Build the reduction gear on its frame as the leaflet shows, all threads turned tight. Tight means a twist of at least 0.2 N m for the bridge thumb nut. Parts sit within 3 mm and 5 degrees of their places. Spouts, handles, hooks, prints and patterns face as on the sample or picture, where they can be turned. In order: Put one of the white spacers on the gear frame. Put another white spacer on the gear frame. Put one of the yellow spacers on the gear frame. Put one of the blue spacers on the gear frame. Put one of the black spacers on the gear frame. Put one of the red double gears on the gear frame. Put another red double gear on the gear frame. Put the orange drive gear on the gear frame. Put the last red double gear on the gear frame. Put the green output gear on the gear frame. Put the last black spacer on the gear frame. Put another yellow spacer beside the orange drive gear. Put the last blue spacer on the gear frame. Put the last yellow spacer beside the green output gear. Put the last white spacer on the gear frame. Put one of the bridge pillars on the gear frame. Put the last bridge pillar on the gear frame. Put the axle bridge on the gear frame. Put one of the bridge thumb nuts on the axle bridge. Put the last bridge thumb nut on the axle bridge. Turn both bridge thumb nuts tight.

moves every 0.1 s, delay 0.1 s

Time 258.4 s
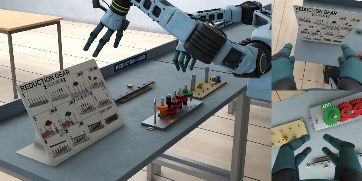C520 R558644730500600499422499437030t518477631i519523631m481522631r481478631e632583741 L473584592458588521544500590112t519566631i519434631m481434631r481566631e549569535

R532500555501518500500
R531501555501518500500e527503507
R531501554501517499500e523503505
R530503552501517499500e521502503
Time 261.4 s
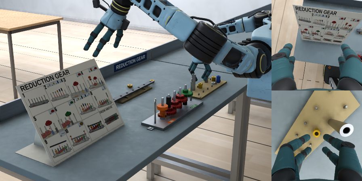C520 R581671771500600500401500490030t518477631i519523631m481522631r481478631e651595747 L473584592458588521544500590112t519566631i519434631m481434631r481566631e549569535

R501511499
R502505499
hold
hold
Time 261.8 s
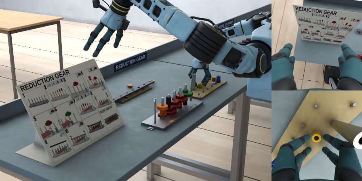C520 R581677771500600500401500490030t518477631i519523631m481522631r481478631e650596747 L473584592458588521544500590112t519566631i519434631m481434631r481566631e548569535

hold
R501500500t500505500i500494500m500495500r500505500
R500501500t500502500i500498500m500498500r500501500
Rt500506498i500490497m500491497r500509497
Rt500504500i500495500m500496500r500504500
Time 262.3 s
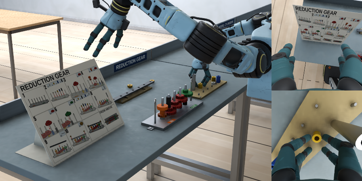C520 R581677771500600500401500490024t518480631i519520631m481519631r481480631e650597747 L473584592458588521544500590112t519566631i519434631m481434631r481566631e548569535

hold
Rt500497501i500503501m500498501r500501501
Rm500497501r500503501
Rt500503499i500495498m500497499r500503499
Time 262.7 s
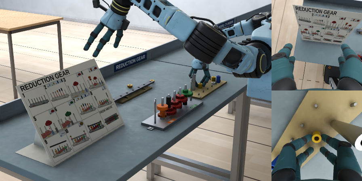C520 R581678771500600500401500490019t518482631i519517631m481515631r481484631e649597747 L473584592458588521544500590112t519566631i519434631m481434631r481566631e548569535

Rt500510497i500486495m500490496r500511496
R501498500t500516494i500478491m500483491r500517491
R501488500t500501500i500498500m500498500r500501500
R501476499t500505498i500490497m500495499r500504499
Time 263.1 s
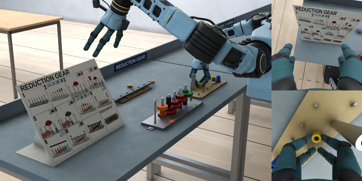C520 R581678771500600500401500490014t518484630i519515630m481507628r481493628e649597747 L473584592458588521544500590112t519566631i519434631m481434631r481566631e548569535

R500461498500498500500t500511496i500482492m500488495r500511495
R499451496500495500500t500513494i500479490m500485492r500515492
R497447493500494500500t500514495i500479490m500486493r500515493
R496449490500494500500e500482499
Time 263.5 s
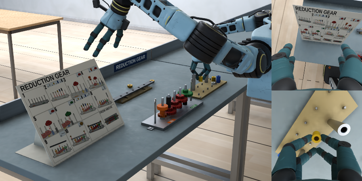C520 R581666770500600500401500487014t518484630i519514630m481505628r481494628e652593747 L473584592458588521544500590112t519566631i519434631m481434631r481566631e548569535

R494456487500495500500t500513495m500486493
R492463484499496499500
R489471479499496499500
R486478474499496500500
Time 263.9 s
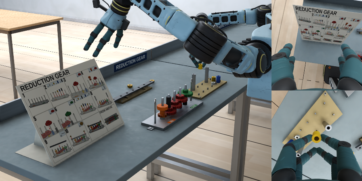C520 R578650766500600501402500481014t518485630i519514630m481505628r481494628e653587747 L473584592458588521544500590112t519566631i519434631m481434631r481566631e548569535

R483486468500495500500
R480493463500495500500
R476497455500495500500e477492495
R472500449500494500500
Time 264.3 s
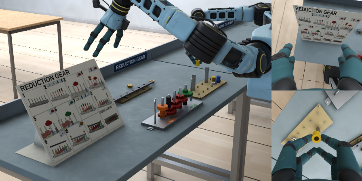C520 R572644756500600500403500475014t518485630i519514630m481505628r481494628e648585746 L473584592458588521544500590112t519566631i519434631m481434631r481566631e548569535

R470500444500493500500
R470500443499493500500
R470500443499493501500
R470500443499493501500e461495484
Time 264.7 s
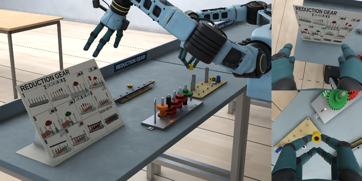C520 R562644737501600501405501468014t518485630i519514630m481505628r481494628e638583743 L473584592458588521544500590112t519566631i519434631m481434631r481566631e548569535

R470500443500493501500
R470500444500493501500
R470500444499493500500
R470500444499493500500e459500471
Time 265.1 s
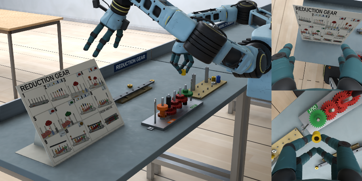C520 R550644716500600501408501460014t518485630i519514630m481505628r481494628e624581737 L473584592458588521544500590112t519566631i519434631m481434631r481566631e548569535

R470500444499493501500e459499467
R470500444500494501500
R470500443500494501500
R470500444500493501500
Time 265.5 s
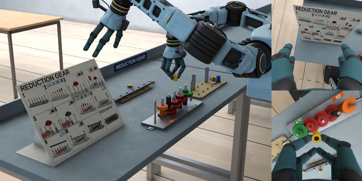C520 R539644696501600500412501452014t518485630i519514630m481505628r481494628e609581725 L473584592458588521544500590112t519566631i519434631m481434631r481566631e549569535

R471503445500493501500
R473508449499493501500
R479515460499495501500e478513460
R487519474499496501500e486511472
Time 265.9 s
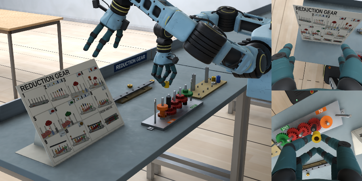C520 R528645676501600501416501445014t518485630i519514630m481505628r481494628e597585709 L473584592458588521544500590112t519566631i519434631m481434631r481566631e549569535

R494514488
hold
hold
hold
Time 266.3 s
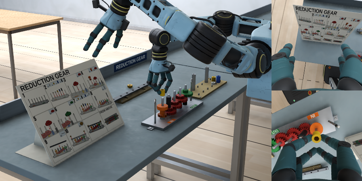C520 R524651669501600500418501442014t518485630i519514630m481505628r481494628e593588702 L473584592458588521544500590112t519566631i519434631m481434631r481566631e549568535

hold
hold
hold
hold
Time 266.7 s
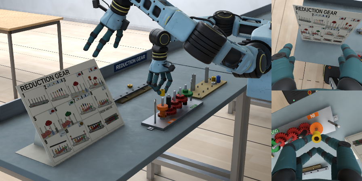C520 R524651669500600500418500442014t518485630i519514630m481505628r481494628e593588702 L473584592458588521544500590112t519566631i519434631m481434631r481566631e549568535

R502500502
hold
hold
R502499500
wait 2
R503500499
R504502498499500500500
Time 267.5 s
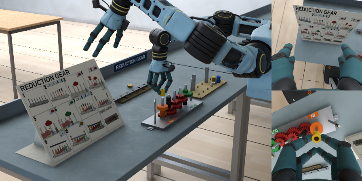C520 R524651670500600500418500442014t518485630i519514630m481505628r481494628e594588702 L473584592458588521544500590112t519566631i519434631m481434631r481566631e549568535

R503505498
R503508499
R502509500
R502511501
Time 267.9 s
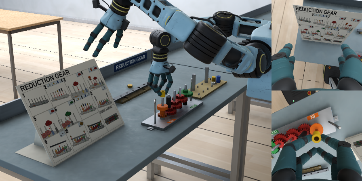C520 R525652669500600499418500442014t518485630i519514630m481505628r481494628e594588703 L473584592458588521544500590112t519566631i519434631m481434631r481566631e549568535

R502516501
R502520500
R501519500
R501514500
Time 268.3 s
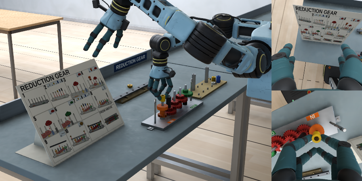C520 R525658669501600499418500442014t518485630i519514630m481505628r481494628e593591703 L473584592458588521544500590112t519566631i519434631m481434631r481566631e549568535

R502508500
hold
hold
hold
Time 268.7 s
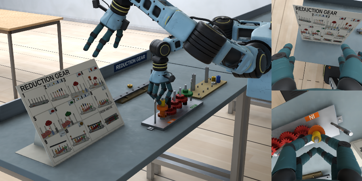C520 R525662669501600499418500442014t518485630i519514630m481505628r481494628e593593702 L473584592458588521544500590112t519566631i519434631m481434631r481566631e549568535

Rt500509497i500483493m500489495r500511495
R501498501t500503499i500494498m500496498r500504498
Rt500499500i500501500m500501500r500499500
Rt500497500i500503500m500503500r500497500
R502499500t500495500i500505500m500505500r500495500
R502497500t500493500i500507500m500512501r500488501
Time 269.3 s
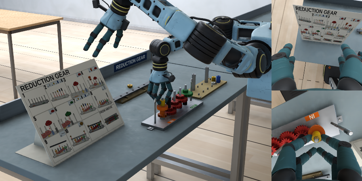C520 R525661669501600499418500442018t518482630i519517631m481507629r481492629e593593702 L473584592458588521544500590112t519566631i519434631m481434631r481566631e549568535

R502488500t500495501i500505501m500512502r500488502
R502477501t500499501m500510502r500490502
R503468502500502500500i500501500m500506501r500494501
R505464505500506500500m500504501e504481504
